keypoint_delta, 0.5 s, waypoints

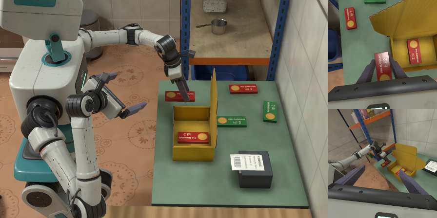R -129 872 1098, 43 43 79, 69 41 -60, 128. L 78 1136 1404, 32 95 1, -1 2 -100, 54. Base. Camera 2083, -1 66 76, 100 1 0

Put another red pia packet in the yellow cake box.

R501501499 L516491391511497503505499493 B499500500
